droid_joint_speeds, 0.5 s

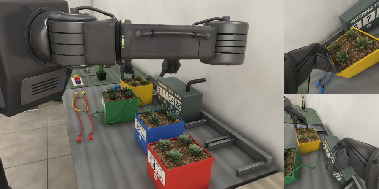R joints 89 56 -98 105 72 -42 55, 564 -169 1020, -5 35 -93, 99 14 0, 11, tips 14 23 90, 15 56 91, 5 36 62, -8 34 56, -18 33 51. L joints 82 25 -101 60 92 -37 8, 674 95 934, -5 -9 -99, -87 49 0, 31, tips 16 -13 107, 15 -77 107, 5 -37 59, -8 -35 52, -18 -33 47. Torso joints 772. Base. Camera -236 -554 1300, 79 48 -38, 52 -85 1

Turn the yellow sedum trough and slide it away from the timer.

[0.00, 0.00, 0.00, 0.00, 0.00, 0.00, 0.00, 0.86, 0.000, 0.000, 0.000, 0.000, 0.000, 0.000, 0.000, 0.000, 0.000, 0.000, 0.000, 0.000, 0.000, 0.000, 0.000, 0.01, 0.03, -0.01, 0.04, -0.03, 0.02, 0.07, 0.71, 0.001, -0.035, 0.003, 0.001, 0.034, 0.004, 0.000, 0.000, -0.004, 0.000, 0.000, -0.003, 0.001, 0.000, -0.003, 0.000, 0.000, 0.000, 0.000]
